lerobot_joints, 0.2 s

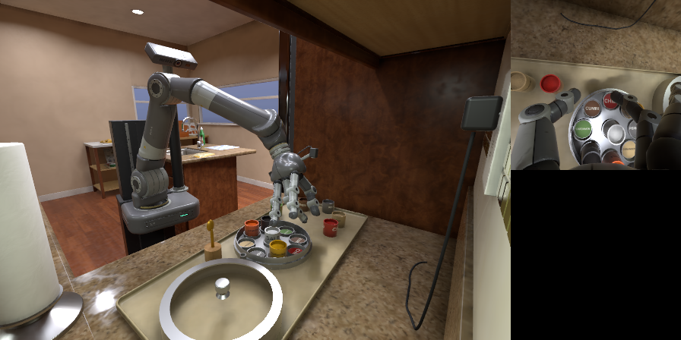R joints -20 18 10 97 -40 43 111, 684 263 107, 57 4 -82, 24 -96 13, 53, tips 0 -39 176, 30 124 158, 0 37 178, -30 124 157. Torso joints 634. Camera 1065 -210 371, -77 59 -24, 61 79 -1
{"j1.pos": -20.5, "j2.pos": 18.0, "j3.pos": 9.7, "j4.pos": 96.8, "j5.pos": -40.4, "j6.pos": 42.7, "j7.pos": 110.9, "grip.pos": 35, "thumb_x.pos": 0.0, "thumb_y.pos": -39.2, "thumb_z.pos": 175.6, "index_x.pos": 30.3, "index_y.pos": 123.8, "index_z.pos": 157.5, "middle_x.pos": 0.0, "middle_y.pos": 36.9, "middle_z.pos": 177.9, "ring_x.pos": -30.3, "ring_y.pos": 124.1, "ring_z.pos": 157.5, "t1.pos": 633.8}

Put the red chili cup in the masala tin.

{"j1.pos": -16.9, "j2.pos": 19.2, "j3.pos": 14.6, "j4.pos": 95.6, "j5.pos": -36.6, "j6.pos": 40.4, "j7.pos": 101.7, "grip.pos": 35, "thumb_x.pos": 0.0, "thumb_y.pos": -39.4, "thumb_z.pos": 175.7, "index_x.pos": 30.3, "index_y.pos": 124.3, "index_z.pos": 156.9, "middle_x.pos": 0.0, "middle_y.pos": 37.4, "middle_z.pos": 177.8, "ring_x.pos": -30.3, "ring_y.pos": 125.3, "ring_z.pos": 155.9, "t1.pos": 634.1}
